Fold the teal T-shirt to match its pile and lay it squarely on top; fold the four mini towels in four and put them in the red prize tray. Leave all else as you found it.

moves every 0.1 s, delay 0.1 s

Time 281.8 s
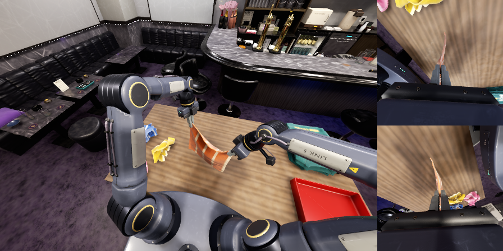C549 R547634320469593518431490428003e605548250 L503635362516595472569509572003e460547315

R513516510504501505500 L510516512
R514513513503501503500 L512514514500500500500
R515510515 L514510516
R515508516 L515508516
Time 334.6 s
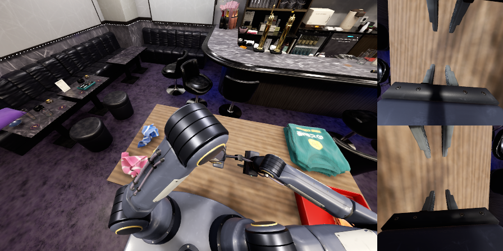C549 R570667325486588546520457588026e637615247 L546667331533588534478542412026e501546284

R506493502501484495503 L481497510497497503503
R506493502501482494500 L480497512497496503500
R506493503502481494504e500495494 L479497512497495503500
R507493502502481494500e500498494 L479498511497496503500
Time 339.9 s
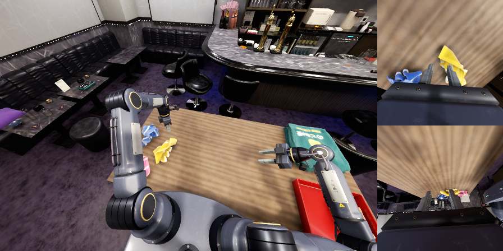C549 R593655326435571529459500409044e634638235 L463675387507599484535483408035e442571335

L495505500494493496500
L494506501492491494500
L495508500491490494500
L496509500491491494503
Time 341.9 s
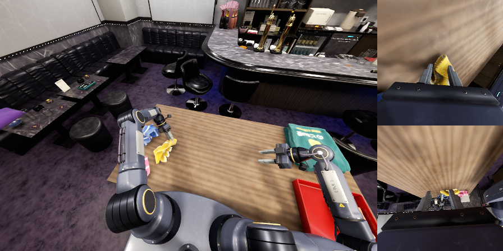C549 R593655326435571529459500409044e634638235 L467698382545579457558438447038e434604345

hold
hold
hold
L499499499500500500481
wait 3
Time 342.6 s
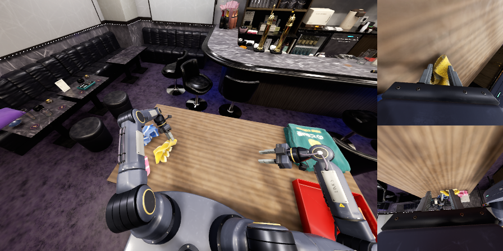C549 R593655326435571529459500409044e634638235 L467698382545579457558438447037e434604345

hold
hold
L500500499500500499491
L500500499500500500491
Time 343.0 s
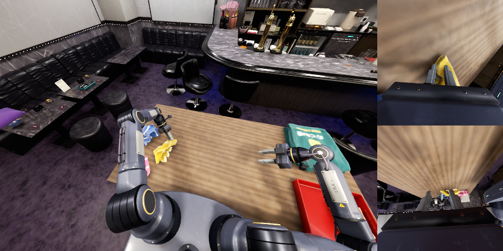C549 R593655326435571529459500409044e634638235 L467698382545579458558438447010e434605345

L500500499500500500495
L500499499501500500495
L499499499501500500495
L499499499500500500500
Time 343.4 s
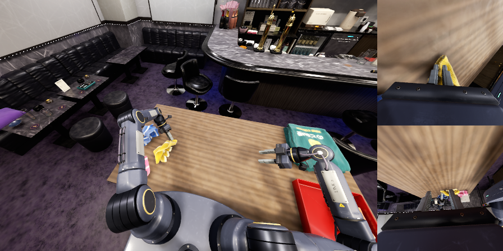C549 R593655326435571529459500409044e634638235 L467699382545579458558438446010e434604345

hold
hold
hold
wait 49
L499492498501499501500
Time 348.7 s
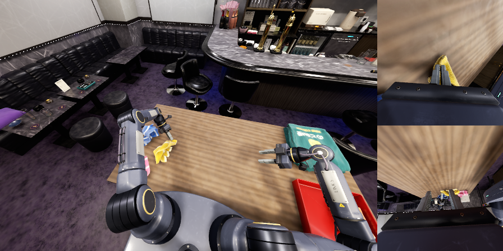C549 R593655326435571529459500409044e634638235 L467699382545579458558438447003e434604345

L498484496503499503500
L497473495505498506500
L496467493505498508500
L496463493505497508500
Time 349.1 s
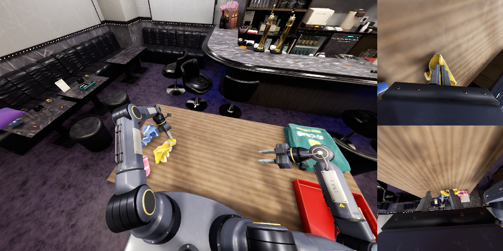C549 R593655326435571529459500409044e634638235 L466691381541583462562444445003e433595343

L496463493505497508500
L496463493505497508500
L497463493505497508500
L498462493505497507500
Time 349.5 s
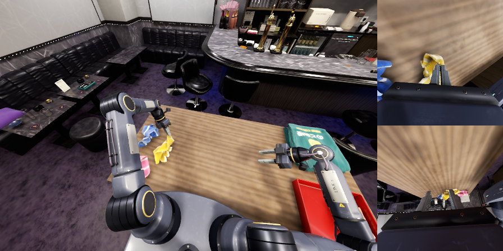C549 R593655326435571529459500409044e634638235 L465676378533590470570456444003e434577336

L499463494504496506500
L500463494503496505500
L502463493502496505500
L503463493502496505500
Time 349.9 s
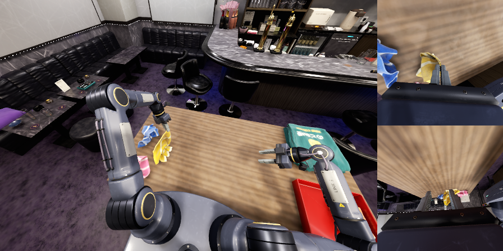C549 R593655326435571529459500409044e634638235 L465661376526594477577465446003e436562328

L504462493503495505500
L505463493503495505500
L506464492503496505500
L507464492503496505500
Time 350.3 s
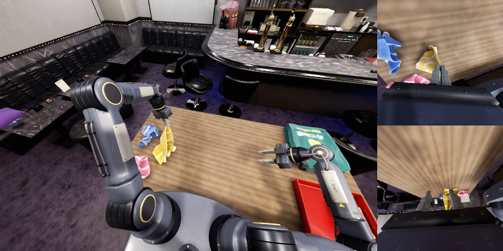C549 R593655326435571529459500409044e634638235 L467646373521596483583473450003e438552318

L507464492503496505500
L508464492503495506500
L510465491503495506500
L511466489503495505500
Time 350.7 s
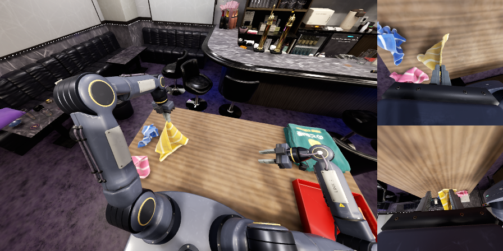C549 R593655326435571529459500409044e634638235 L470632370514598488587482455003e440544309

L511466488503495504500
L514467487503495504500
L517469486502496504500
L519471485502496503500
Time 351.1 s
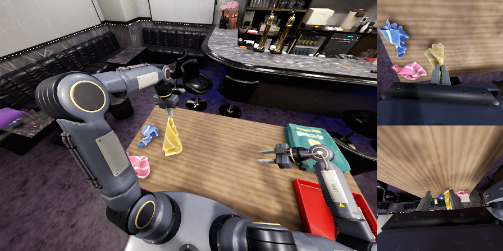C549 R593655326435571529459500409044e634638235 L477617365508600494591490461003e442538299

L520473485502496503500
L522474484502496503500
L525476484502496503500
L527478485502496502500
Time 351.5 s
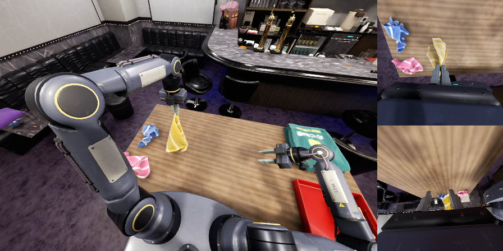C549 R593655326435571529459500409044e634638235 L485607360504600496594495465003e443536296

L528480487502496502500
L530484488502496502500
L532487489502496502500
L533490490501496501500
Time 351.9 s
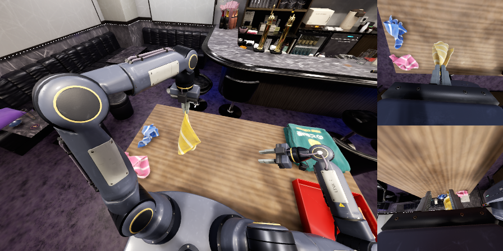C549 R593655326435571529459500409044e634638235 L497600355501600500596499471003e447535294

L534492490500496500500
L529495491500497500500
L520498494500498500500
L509499497
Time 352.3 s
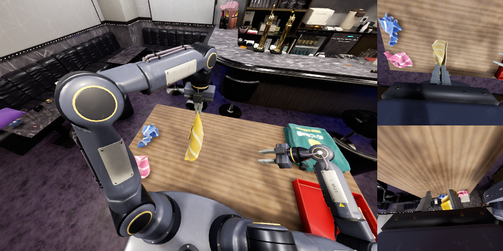C549 R593655326435571529459500409044e633638235 L510597351500600500597500475003e453536296

hold
hold
hold
hold
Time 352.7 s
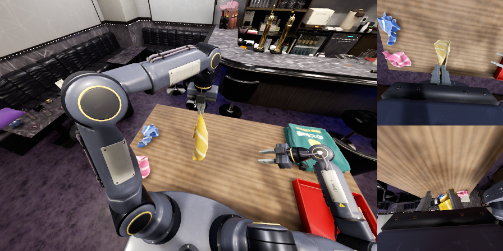C549 R593655326435571529459500409044e633638235 L512597351500600500597500476003e455536297

L499499499500499500500
L498500499
hold
hold
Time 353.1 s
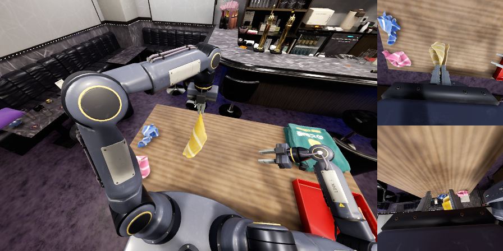C549 R593655326435571529459500409044e633638235 L512597351500600500597500477003e455536297

L498499499
hold
hold
hold
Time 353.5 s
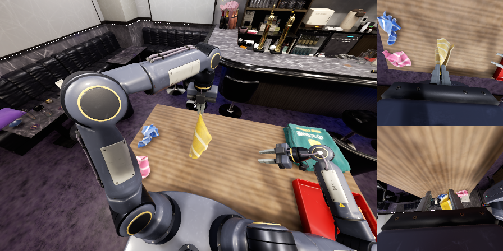C549 R593655326435571529459500409044e633638235 L512597351500600500597500477003e455536297

hold
hold
hold
hold
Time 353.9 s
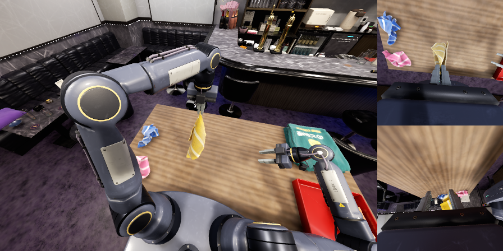C549 R593655326435571529459500409044e633638235 L512597351500600500597500477003e455536297

hold
hold
hold
hold
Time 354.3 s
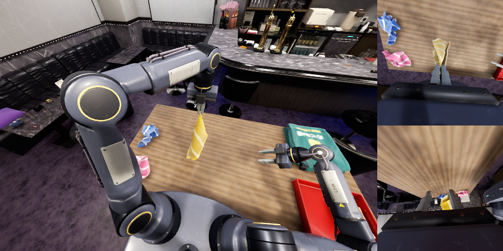C549 R593655326435571529459500409044e633638235 L512597351500600500597500477003e455536297

hold
hold
hold
hold
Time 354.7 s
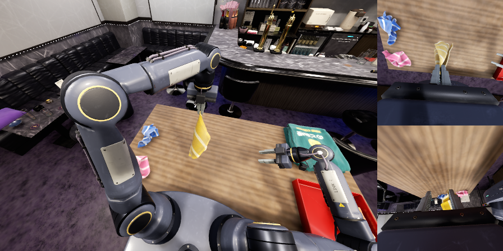C549 R593655326435571529459500409044e633638235 L512597351500600500597500477003e455536297

hold
hold
hold
hold
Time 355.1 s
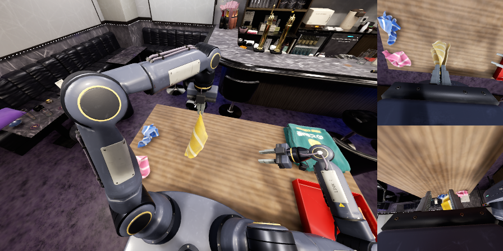C549 R593655326435571529459500409044e633638235 L512597351500600500597500477003e455536297

hold
hold
hold
hold
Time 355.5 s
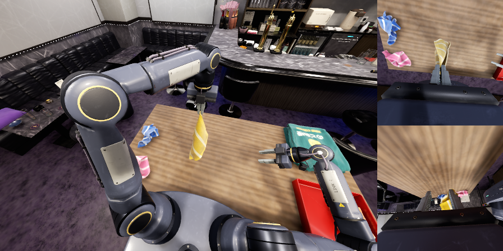C549 R593655326435571529459500409044e633638235 L512597351500600500597500477003e455536297

hold
hold
hold
hold
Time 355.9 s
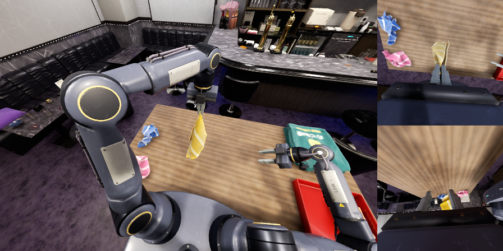C549 R593655326435571529459500409044e633638235 L512597351500600500597500477003e455536297

hold
hold
hold
hold
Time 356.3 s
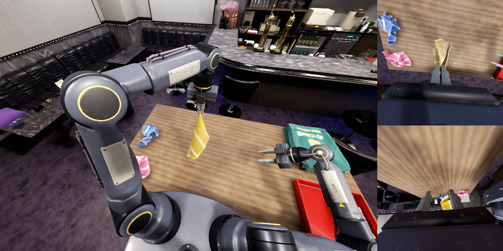C549 R593655326435571529459500409044e633638235 L512597351500600500597500477003e455536297

hold
hold
hold
hold
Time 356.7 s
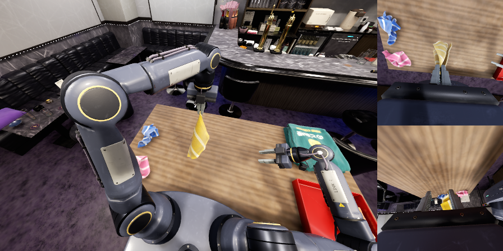C549 R593655326435571529459500409044e633638235 L512597351500600500597500477003e455536297

hold
hold
hold
hold
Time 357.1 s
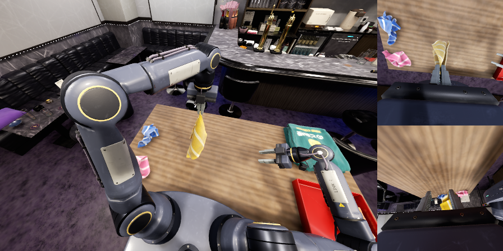C549 R593655326435571529459500409044e633638235 L512597351500600500597500477003e455536297

hold
hold
hold
hold
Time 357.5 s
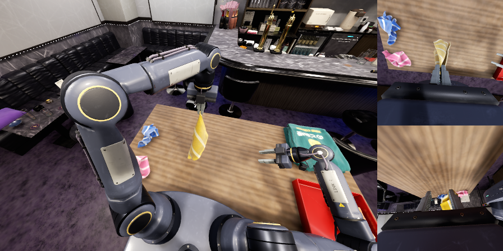C549 R593655326435571529459500409044e633638235 L512597351500600500597500477003e455536297

hold
hold
hold
hold
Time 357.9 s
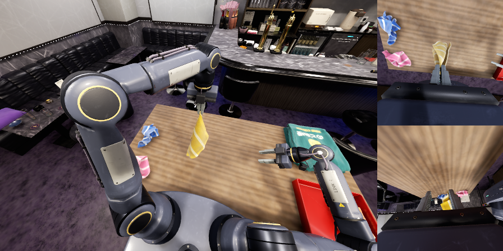C549 R593655326435571529459500409044e633638235 L512597351500600500597500477003e455536297

hold
R498499499 L498499499500501500500
R494498499501500501500 L498499499500503500500
R490497500502499503500 L499499499500505500500
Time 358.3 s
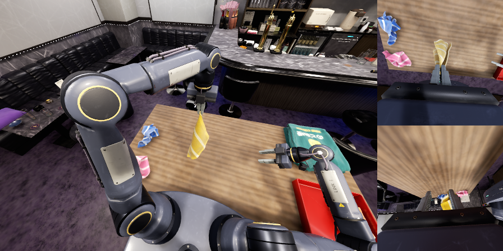C549 R593655326435571529459500409044e633638235 L512597351500600500597500476003e455536297

R484495500502499505500 L499499499500509500500
R479494500503500507500 L499500499500512500500
R477493500503500508500 L498500499500513500500
R477494501504500508500 L498499499500514500500
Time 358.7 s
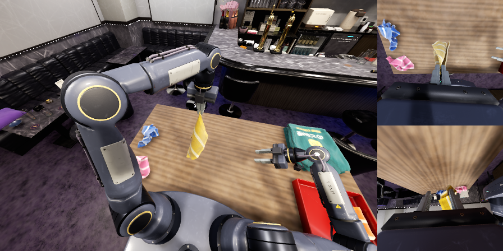C549 R586653326430564531460500408044e633641235 L512597351500600500593500463003e455536297

R476493501504499508500 L499499499500514500500
R477494500503499508500e493517503 L499499499500514500500
R477493500503499508500e493517503 L499500499500514500500
R477493501503500508500e492517503 L498499499500514499500
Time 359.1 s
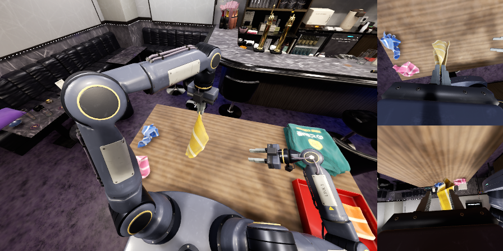C549 R577651327423554533461500408044e630647235 L512597351500600500584500445003e454536298

R477493501503500508500 L498499499500513499500
R477493500504500508500 L498499499501514500500
R477494500504499508500 L499500499501514500500
R478494500503499508500 L499499499500514500500
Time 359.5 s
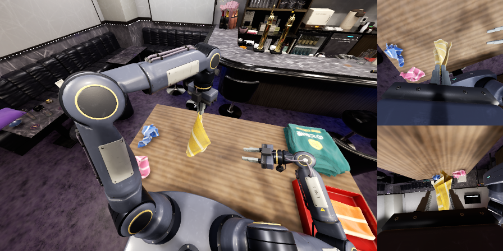C549 R569648327417544535461500408044e627654236 L512597351500600500571500430003e454536298

R478493501503500508500 L499499499500513500500
R478493500504500507500e495509501 L499499500500513500500
R477493500504500507500e499503499 L499499499500514500500
R477493500503499508500e501499499 L498499499500514500500
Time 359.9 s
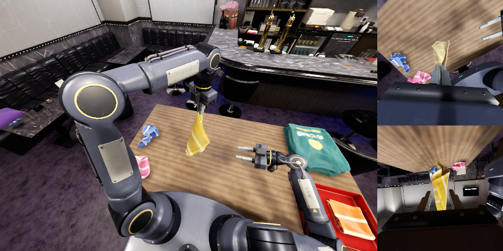C549 R560646328413533536462500408044e624659237 L512597351500600500557500418003e453537299

R478493500503499508500e498503500 L498500499500514500500
R478493500504500508500e497505500 L498500499500514500500
R478493500504500508500e498503500 L499500499500514500500
R478493500503500508500e500500501 L500499499500514500500
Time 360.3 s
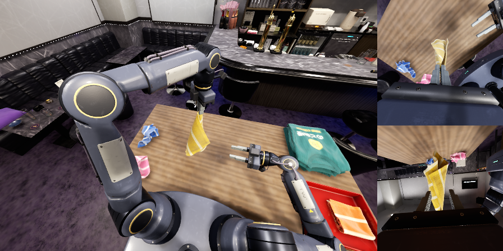C549 R551643328410521537462500407044e624659236 L512597351500600500540500408003e453537299

R479493500503500508500e499500503 L499499499500513500500
R478494500503500508497e496506504 L499499499500513500500
R478493500504499508500e496507505 L498499499500514500500
R479493500504499507500e497505506 L499499499500513500500
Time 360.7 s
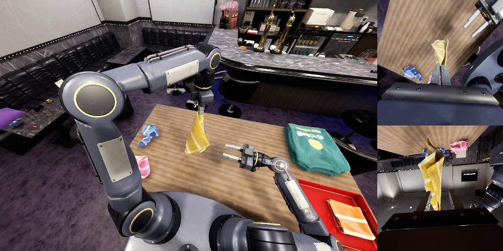C549 R542641329408509537462500407044e623660237 L512597351500600500521500402003e452537300

R483495500503500506500e499501505 L499500499500511500500
R487496499502500505500e499501503 L499499499500508500500
R493498499e499501502
L499499499
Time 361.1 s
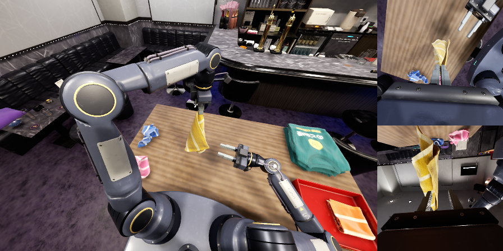C549 R536639329407500537463500407041e623662239 L512597351500600500507500400003e452538301

hold
hold
hold
R499499499
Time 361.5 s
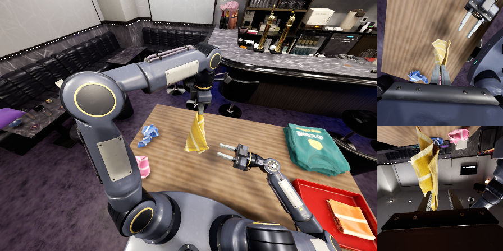C549 R536639329407500537463500407041e622662239 L512597351500600500507500400003e452538301

L499499499500501499500
hold
hold
hold
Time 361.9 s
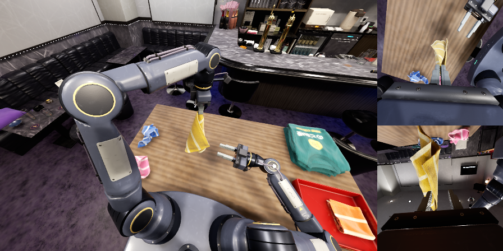C549 R536639329407500537463500407041e622662239 L512597351500600500507500400003e452538301

hold
hold
hold
hold
hold
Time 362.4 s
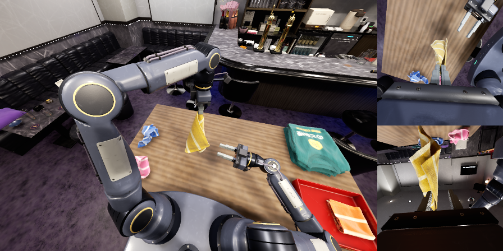C549 R536639329407500537463500407041e622662239 L512597351500600500507500400003e452538301

hold
hold
hold
hold
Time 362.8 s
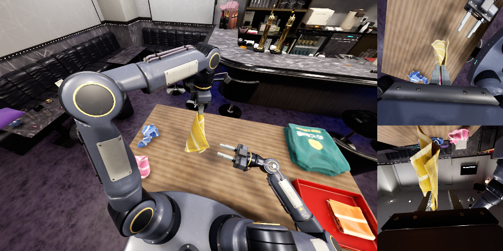C549 R536639329407500537463500407041e622662239 L512597351500600500507500400003e452538301

hold
hold
hold
hold
R499500500
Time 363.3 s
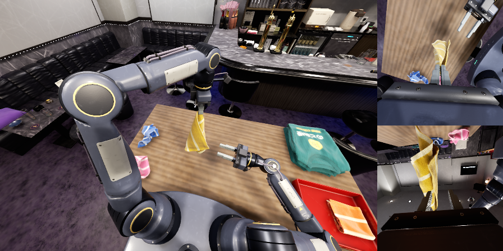C549 R536639329407500537463500407041e622662239 L512597351500600500507500400003e452538301

R498504503499501498500
R497511508498502496500
R496518514497504493500
R495525520496506490500
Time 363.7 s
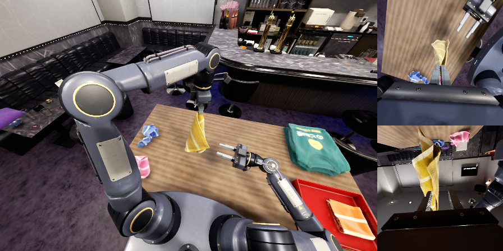C549 R536641330408503538462500408041e623661241 L512597351500600500507500400003e452538301

R496531525496508488500
R498535529497509485500e511477524
R501537532500510483500e510472528
R503536534503510482500
